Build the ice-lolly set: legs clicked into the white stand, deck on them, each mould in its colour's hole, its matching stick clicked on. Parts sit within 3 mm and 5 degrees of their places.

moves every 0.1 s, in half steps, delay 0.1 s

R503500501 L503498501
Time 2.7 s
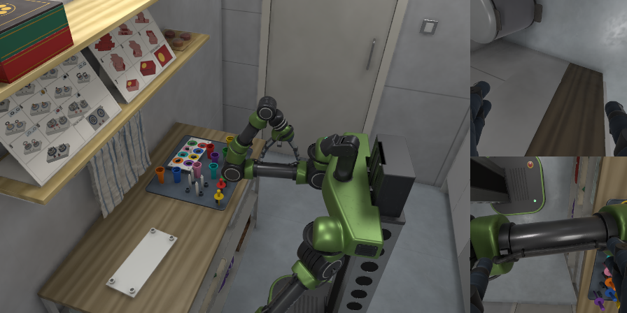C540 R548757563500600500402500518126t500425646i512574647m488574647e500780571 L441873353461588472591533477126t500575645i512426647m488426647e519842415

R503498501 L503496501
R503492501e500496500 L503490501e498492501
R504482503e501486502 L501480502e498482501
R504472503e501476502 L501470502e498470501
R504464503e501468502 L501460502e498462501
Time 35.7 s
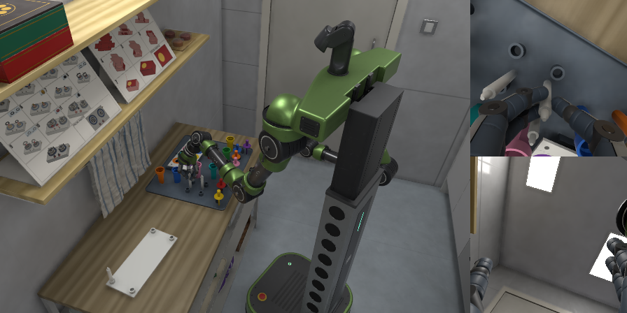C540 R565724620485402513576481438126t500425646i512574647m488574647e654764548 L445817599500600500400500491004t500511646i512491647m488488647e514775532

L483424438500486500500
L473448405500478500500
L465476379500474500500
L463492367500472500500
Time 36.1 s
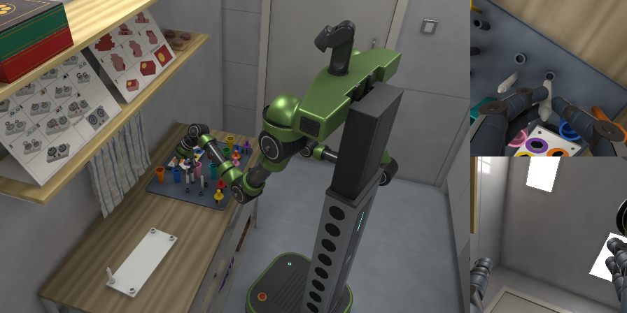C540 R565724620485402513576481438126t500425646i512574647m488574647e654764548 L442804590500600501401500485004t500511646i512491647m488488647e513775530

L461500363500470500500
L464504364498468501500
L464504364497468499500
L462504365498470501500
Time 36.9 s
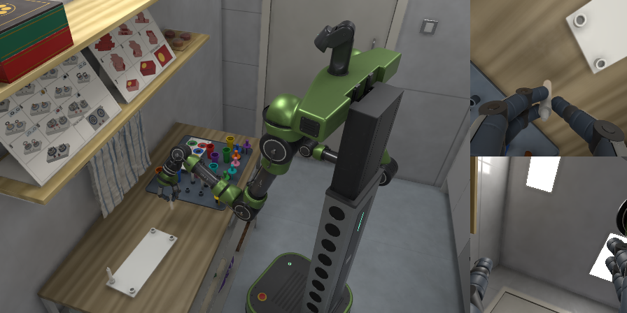C540 R565724620485402513576481438126t500425646i512574647m488574647e653764548 L429804544500600501413501451004t500511646i512491647m488488647e514780513

L462502365498470501500
L462502365498470501500
L464502364500470500500
L464504364500470500500
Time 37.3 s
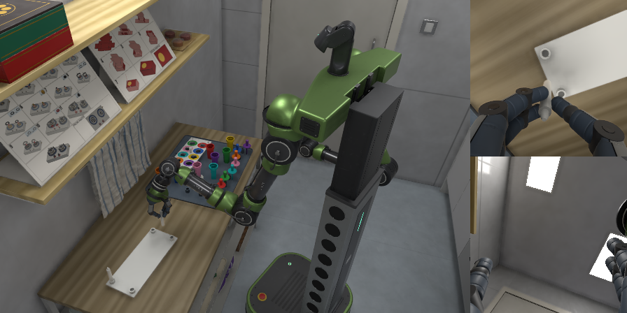C540 R565724620485402513576481438126t500425646i512574647m488574647e653764548 L422805521500600501423501437004t500511646i512491647m488488647e512780507

L462502365498470501500
L461502363498470501500
L462502365498470501500
L462502365500468500500
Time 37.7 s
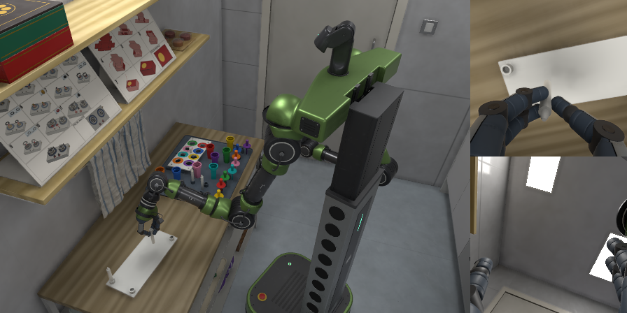C540 R565724620485402513576481438126t500425646i512574647m488574647e653764548 L415806498500600501435501424004t500511646i512491647m488488647e507779502

L462502365498468501500
L462502365498470501500
L464504364498470501500
L466508370500472500500
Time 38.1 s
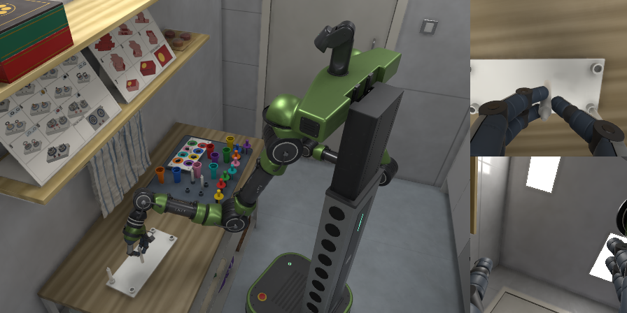C540 R565724620485402513576481438126t500425646i512574647m488574647e653764548 L408807475500600501450502413004t500511646i512491647m488488647e499776496

L473516393499476503500
L481526422498482501500
L491522459
L496510482
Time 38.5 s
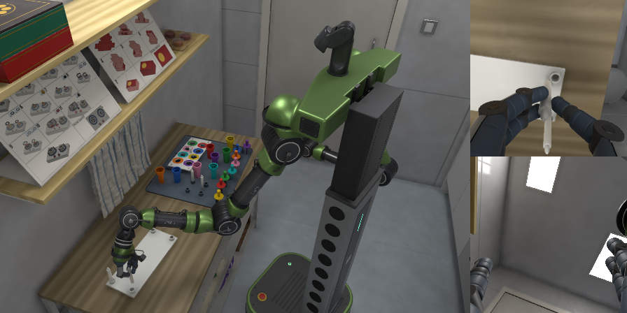C540 R565724619485402512576481438126t500425646i512574647m488574647e653764548 L403810455500600502464502407004t500511646i512491647m488488647e492771489

hold
hold
L503498501501500502500
hold
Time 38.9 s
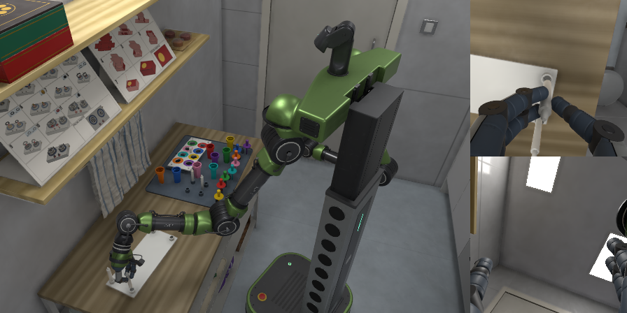C540 R565724620485402513576481438126t500425646i512574647m488574647e653764548 L402811453500600501466501406004t500511646i512491647m488488647e491770488

hold
L505510502
L505522502
L505530502503500501500
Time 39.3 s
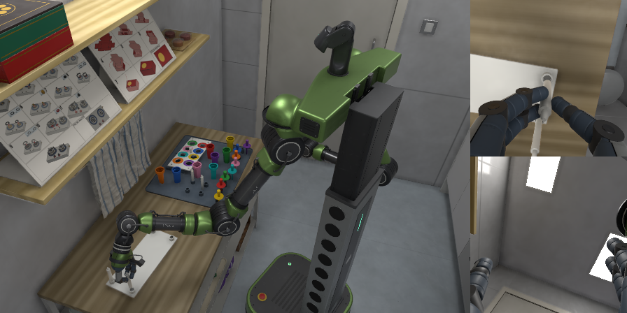C540 R565724619485402513576481438126t500425646i512574647m488574647e653764548 L402812453500600501466501406004t500511646i512491647m488488647e491771488

L504528500
L504524500
L503522501
hold
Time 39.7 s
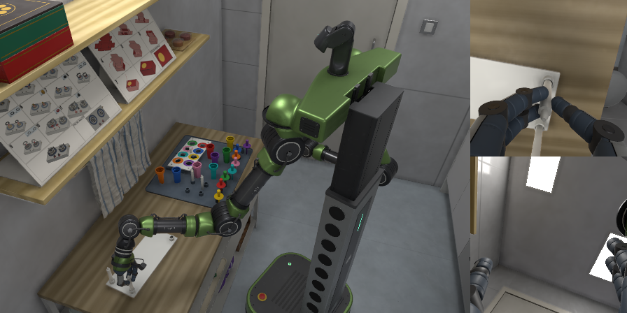C540 R565724619485402513576481438126t500425646i512574647m488574647e653764548 L403817453499600503466502406004t500511646i512491647m488488647e493771488

L503506501
hold
hold
hold
hold
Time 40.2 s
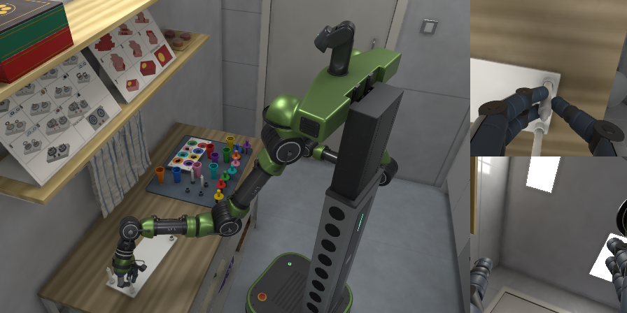C540 R565724620485402513576481438126t500425646i512574647m488574647e653764548 L403819453499600503466502406004t500511646i512491647m488488647e493772488

L503498501
L503498503
hold
hold
hold
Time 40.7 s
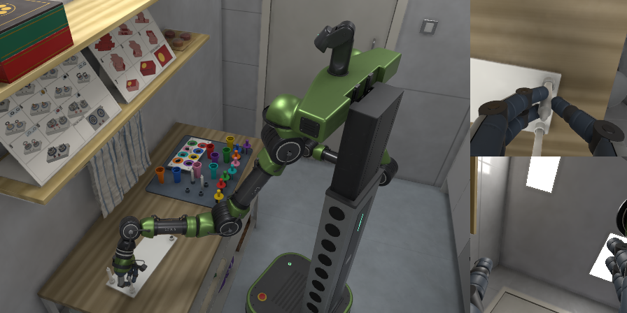C540 R565724620485402513576481438126t500425646i512574647m488574647e653764548 L403819453499600503466502406004t500511646i512491647m488488647e493772488

Lt500498499
Lt500499500i500501500m500501500
Lt500501500i500499500m500499500
Lt500503500i500498500m500498500
Lt500504500i500496500m500496500
Lt500505500i500495500m500495500
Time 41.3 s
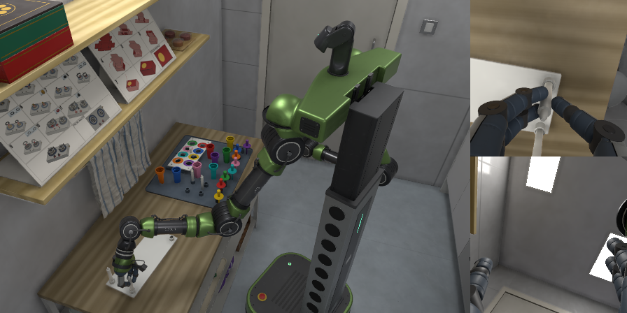C540 R565724620485402513576481438126t500425646i512574647m488574647e653764548 L403819453499600503466502406006t500512646i512491647m488487647e493772488

Lt500506500i500491500m500494500
Li500494500m500497500
hold
hold
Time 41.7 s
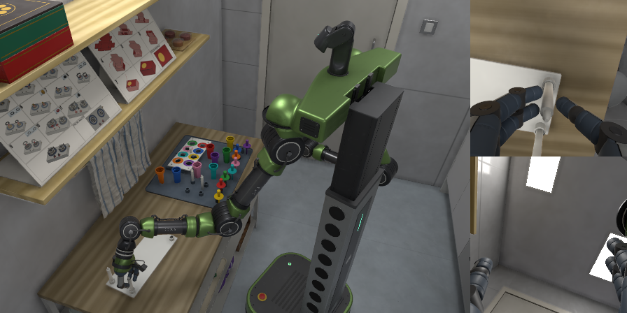C540 R565724619485402513576481438126t500425646i512574647m488574647e653764548 L403819453499600503466502406018t500518646i512483647m488482647e493772488

hold
hold
L502494499498500501500
L503486501496500501500
L503474503492500501500
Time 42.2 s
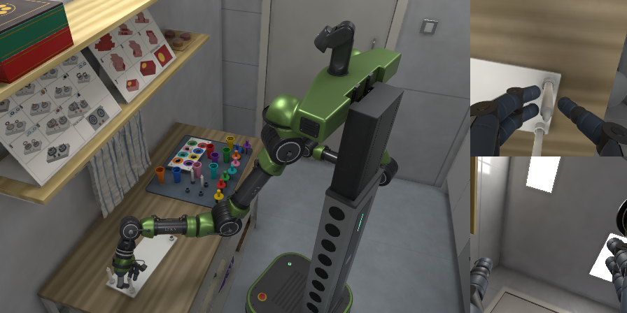C540 R565724619485402513576481438126t500425646i512574647m488574647e653764548 L403819453499600502466502406020t500519646i512482647m488482647e493772488

L504464505486500503500
L505458509481500505500
L507458514477500507500
L508462522477500507500
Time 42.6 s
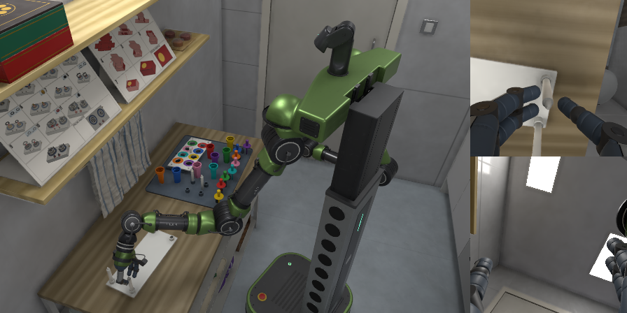C540 R565724619485402513576481438126t500425646i512574647m488574647e653764548 L403813454497600494466493406020t500519646i512482647m488482647e494772490

L510470526479500506500
L511482528483500506500
L510494522489500504500
L507506512
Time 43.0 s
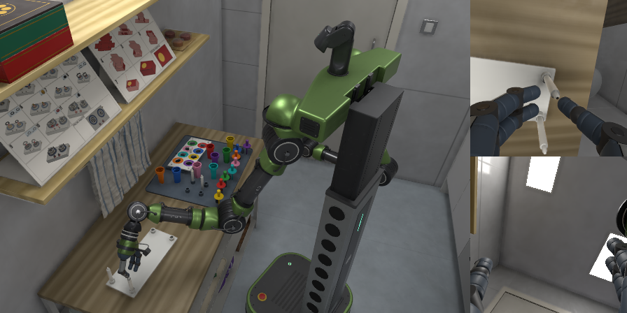C540 R565724620485402513576481438126t500425646i512574647m488574647e653764548 L404808458493598481466480408020t500519646i512482647m488482647e498775494

L504514505
L503520501
L503526501
L505532502
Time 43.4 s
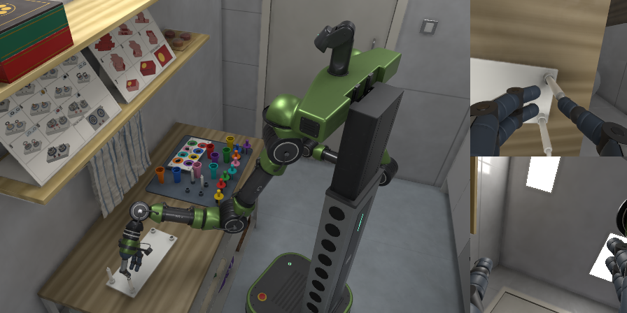C540 R565724620485402513576481438126t500425646i512574647m488574647e653764548 L405811459493598480466479408020t500519646i512482647m488482647e499775495

L508538504
L512546504
L510548503
L509546501
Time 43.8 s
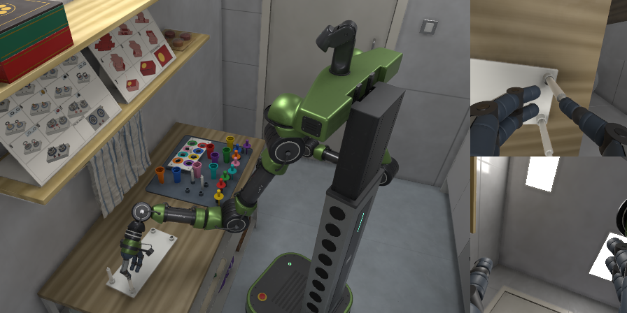C540 R566725620486402513576481438126t500425646i512574647m488574647e653764548 L405812459490597478467476409022t500522645i512482647m488482647e500776495

Lt500497501
Lt500496501
Lt500495501
L506540500
L504518499t500494502
L499492498
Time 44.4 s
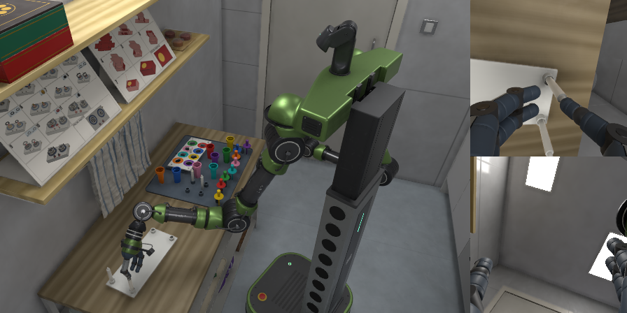C540 R566725620486402513576481438126t500425646i512574647m488574647e653764548 L405812459490597477467475409022t500522645i512482647m488482647e501776495

L499470503506500493500
L503448514504504494500t500494500
L513430546504516494500t500495499
L525424578504528492500t500502499i500499500m500499500
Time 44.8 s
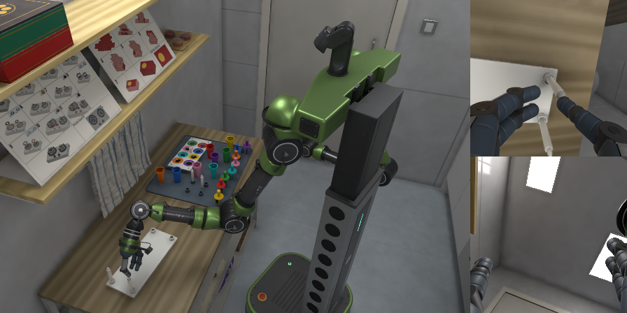C540 R564724619485402512576481438126t500425646i512574647m488574647e653765548 L405809460493598479466478409018t500517647i512482647m488482647e499776495

L534442609503538490500t500506499i500497499m500497499
L536462623503542490500
L536484630502546489500m500498500
L537496632503548490500t500502500
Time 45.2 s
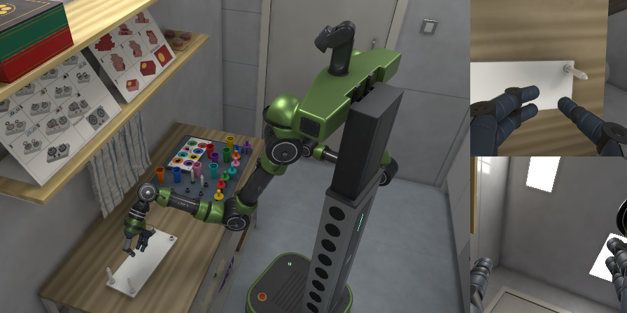C540 R565724620485402513576481438126t500425646i512574647m488574647e654764548 L409798476494598482448481417023t500520646i512480646m488480646e503777499

L539504633503548490500
L539506633503548490500
L539508633503546490500
L539510633504546492500
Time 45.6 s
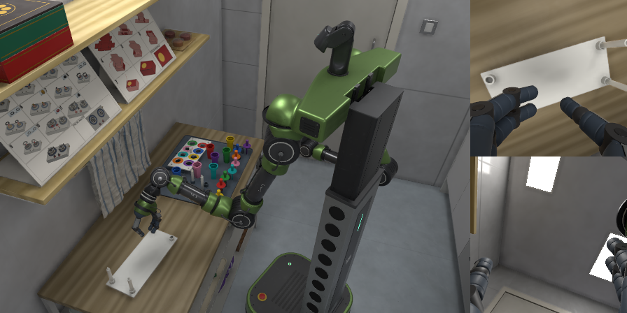C540 R565724620485402513576481438126t500425646i512574647m488574647e654764548 L415798498495599484426486435026t500522646i512479646m488479647e509779504

L537510633505548492500
L537510632505548492500
L537510632505548492500
L538510631504548492500
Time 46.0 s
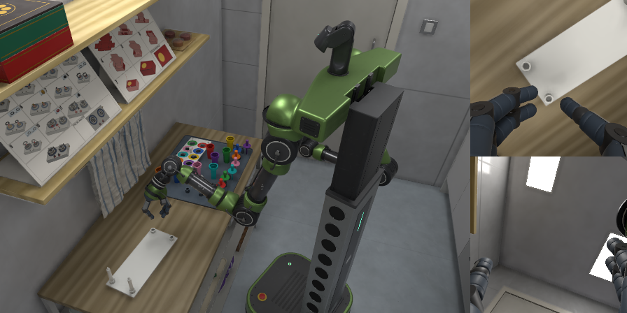C540 R565724620485402513576481438126t500425646i512574647m488574647e653764548 L422800524496599488408492461026t500522646i512479646m488479647e515780509

L538508631504548494500
L538508631504548494500
L537508632506546493500
L537510633506548493500
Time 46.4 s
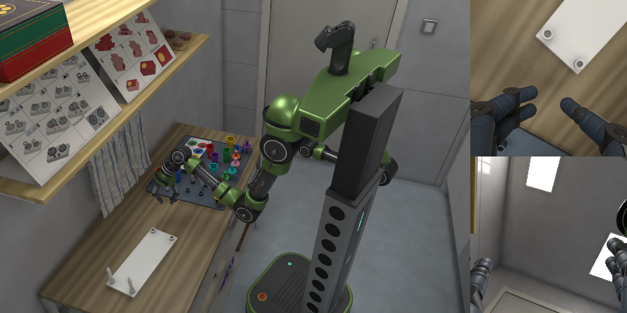C540 R565724620485402513576481438126t500425646i512574647m488574647e653764548 L428802544497599490401495485026t500522646i512479646m488479647e516780512

L538510631506548493500
L538510631506548493500
L538508631505548496500
L538508631505548496500
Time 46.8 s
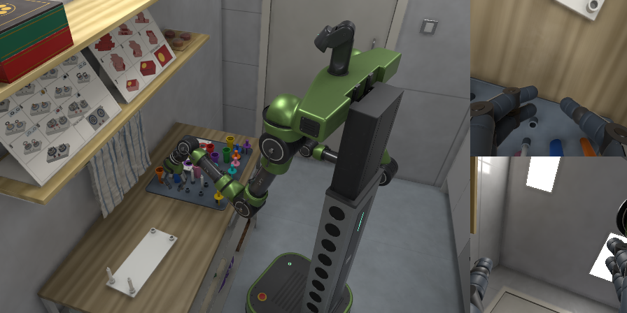C540 R565724620485402513576481438126t500425646i512574647m488574647e653764548 L435804570499600493401500517026t500522646i512479646m488479647e515779520

L537508633507546495500
L537508632507544495500
L536508625507538497500
L533508616506534498500
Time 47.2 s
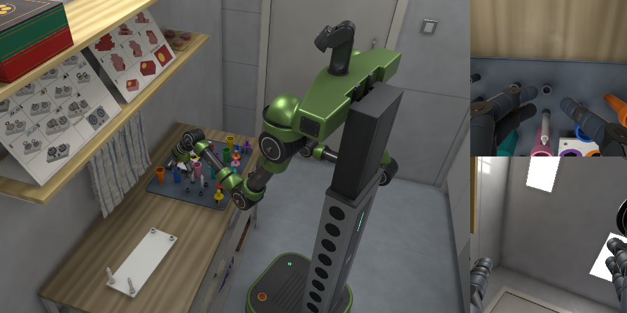C540 R565724620485402513576481438126t500425646i512574647m488574647e654764548 L440806590500600496408501540026t500522646i512479646m488479647e513776526

L529506594506530498500
L521504573504528499500
L515502552504526499500
L513502540504522499500
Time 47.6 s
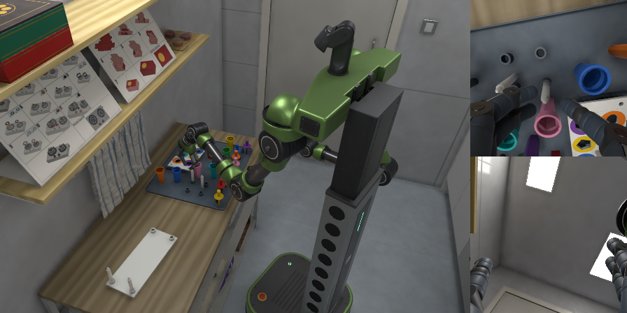C540 R565724620485402513576481438126t500425646i512574647m488574647e654764548 L445807609500600498419501558026t500522646i512479646m488479647e511773534

L509500524502516499500
hold
hold
hold
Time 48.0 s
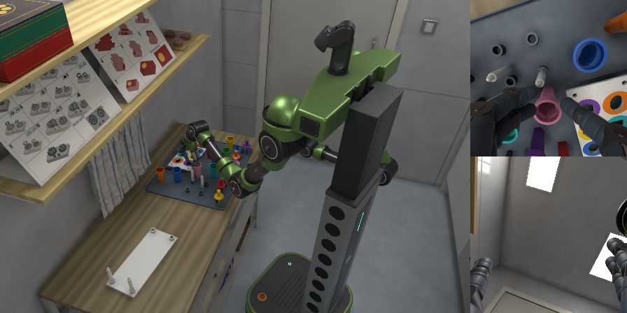C540 R565724620485402513576481438126t500425646i512574647m488574647e654764548 L447807613501600499424501565026t500522646i512479646m488479647e511772536

hold
hold
hold
L499498496
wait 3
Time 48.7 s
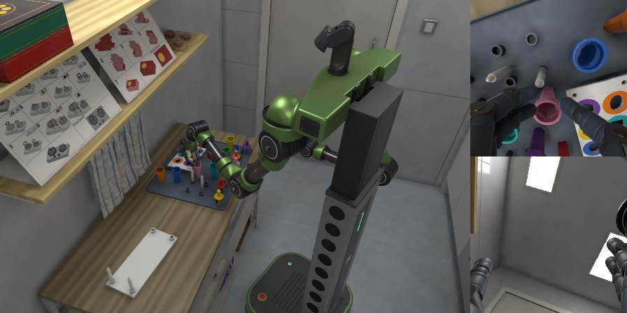C540 R565724620485402513576481438126t500425646i512574647m488574647e654764548 L446807613501600499424501565026t500522646i512479646m488479647e511772536

L502498493503492501500
L502498489503482501500
L504498483503472501500
L506498481500468500500
L506498483500470500500
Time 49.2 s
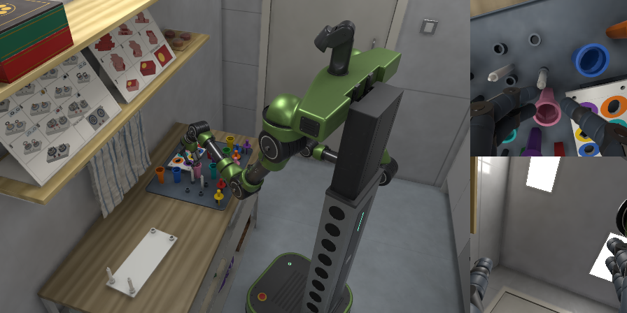C540 R565724620485402513576481438126t500425646i512574647m488574647e654764548 L446807612500600500419500559026t500522646i512479646m488479647e511773535

L505496485500474500500
hold
hold
L500500496500498500500
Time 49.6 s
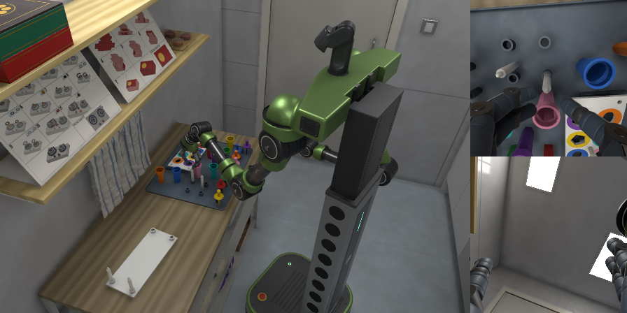C540 R565724620485402513576481438126t500425646i512574647m488574647e654764548 L447807609500600501411500545026t500522646i512479646m488479647e513773534

hold
hold
L502518499
L502540499t500497500i500503501m500503500
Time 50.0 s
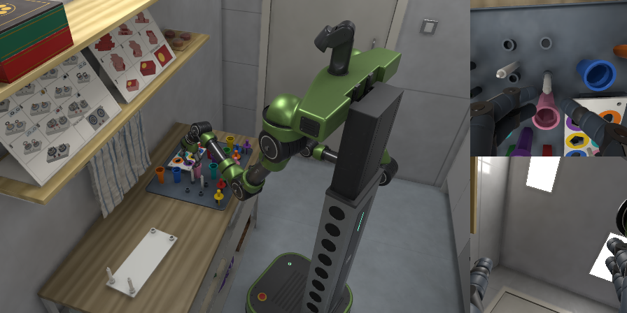C540 R565724620485402513576481438126t500425646i512574647m488574647e654764548 L447807609500600501410500544026t500522646i512479646m488479647e513773534

L502558499498500501500t500497499i500501500m500502499
L500562500t500498500i500502500m500502500
L502554499t500497499i500502499m500502499
L501542497t500499500i500501500m500501500
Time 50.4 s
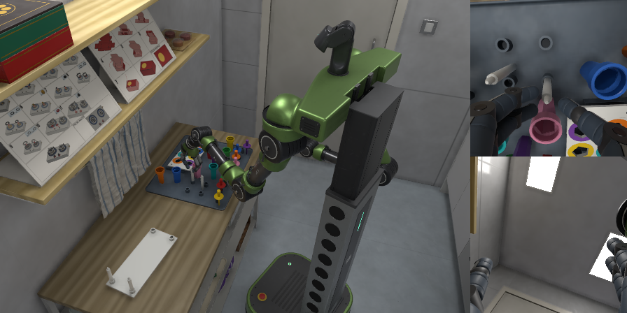C540 R565724620485402513576481438126t500425646i512574647m488574647e654764548 L447815609500600500410500544021t500520645i512481647m488481646e513774533

L501524497
hold
Lt500501500
Lt500497500i500504500m500503500
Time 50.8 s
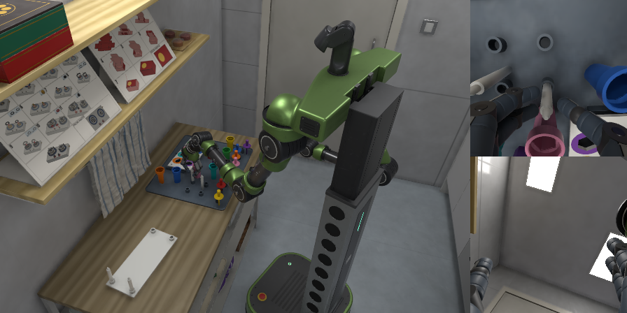C540 R565724620485402513576481438126t500425646i512574647m488574647e654764548 L447821609500600500410500544020t500519645i512482646m488482646e514774532

Lt500496500i500505500m500504500
Lm500504500
Lt500496500i500505500m500504500
Lt500496500i500505500m500504500
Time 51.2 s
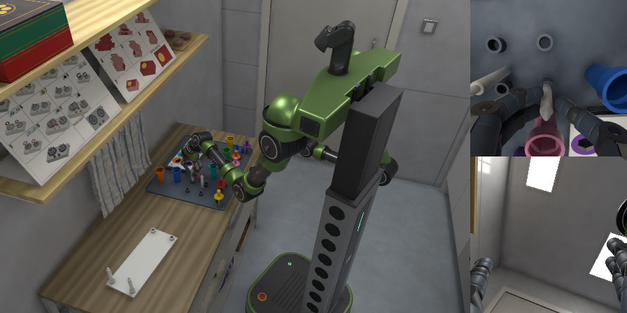C540 R565724620485402513576481438126t500425646i512574647m488574647e654764548 L447821609500600500410500544012t500515645i512486646m488486646e514774532

Lt500496500i500505500m500504500
Lt500496500i500505500m500504500
Lt500501500i500505500m500505500
Lt500501500i500505500m500499500
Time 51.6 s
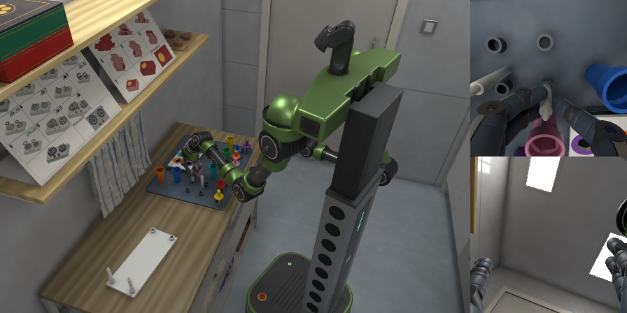C540 R565724620485402513576481438126t500425646i512574647m488574647e654764548 L447821609500600500410500544005t500512646i512491647m488489647e514774532

Lt500497499i500501499m500501499
hold
Li500500499m500502499
Li500502499
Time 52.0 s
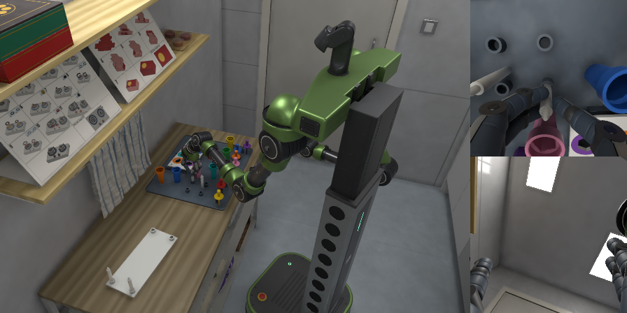C540 R565724620485402513576481438126t500425646i512574647m488574647e654764548 L447821609500600500410500544004t500511645i512491647m488489646e514774532

hold
hold
L501476497
L501450497
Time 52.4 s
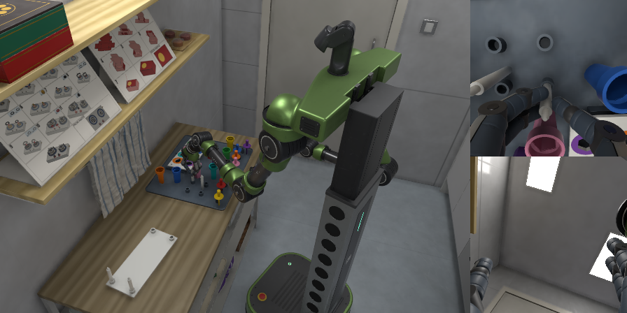C540 R565724620485402513576481438126t500425646i512574647m488574647e654764548 L447821609500600500410500544004t500511645i512491647m488489646e514774532

L498422490500498500500
L496412478500494500500
L491422448500486500500
L489444419500476500500
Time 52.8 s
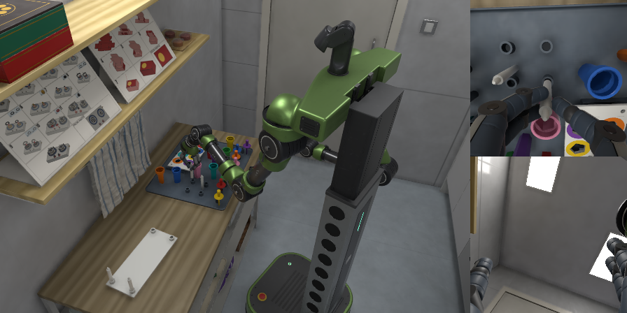C540 R565724620485402513576481438126t500425646i512574647m488574647e654764548 L446807606500600500409500542004t500511645i512491647m488489646e513774532

L483472393499468498500
L480492377499464498500
L479502371499462498500
L479506369499462498500
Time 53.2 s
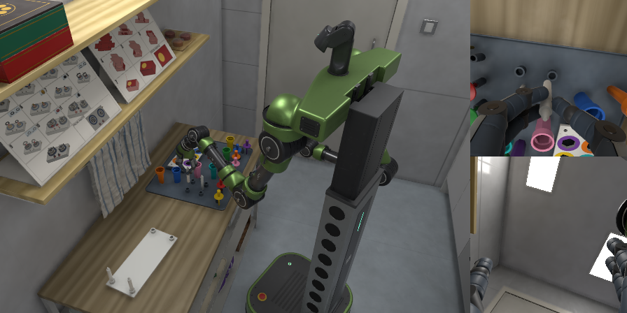C540 R565724620485402513576481438126t500425646i512574647m488574647e654764548 L444804589500600500403500526004t500511645i512491647m488489646e515777526

L481506368499462498500
L479506369497462499500
L481506368498462501500
L479506371498462501500
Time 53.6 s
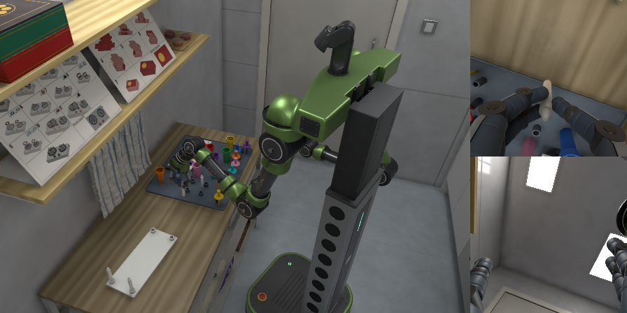C540 R565724620485402513576481438126t500425646i512574647m488574647e653764548 L440805567501600500400501503004t500511645i512491647m488489646e518780516

L481506370498462501500
L479506371497462499500
L479504369497462499500
L479504369497462499500
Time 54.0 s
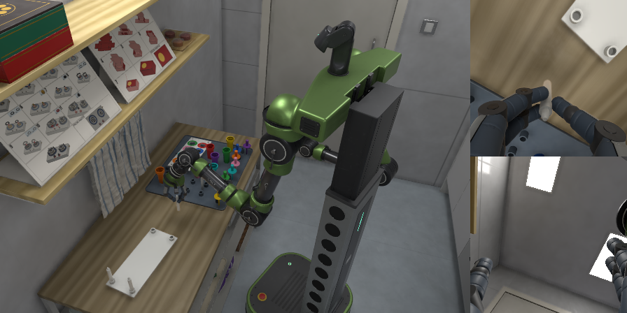C540 R565724620485402513576481438126t500425646i512574647m488574647e653764548 L436806545502600500402502481004t500511645i512491647m488489646e522782509

L479508371497462499500
L482512377498464501500
L484522401498472501500
L490528429498480501500
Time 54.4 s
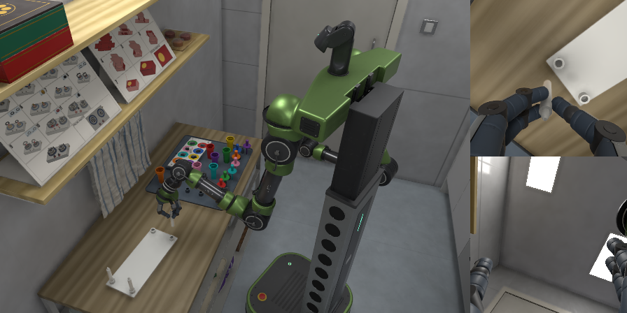C540 R565724620485402513576481438126t500425646i512574647m488574647e653764548 L432808521502600500409502458004t500511645i512491647m488489646e524783504

L496524461
hold
L500502496500498500500
hold
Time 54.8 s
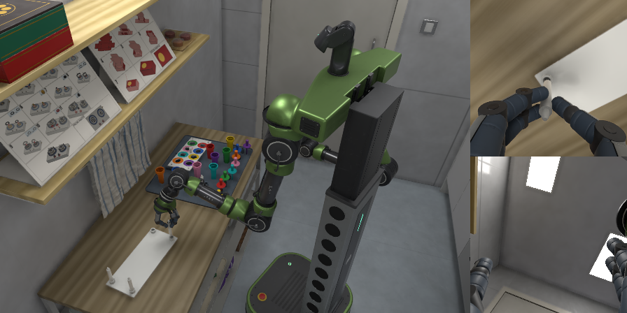C540 R565724620485402513576481438126t500425646i512574647m488574647e653764548 L431812516502600500411502454004t500511645i512491647m488489646e525783503

hold
hold
hold
L503498501
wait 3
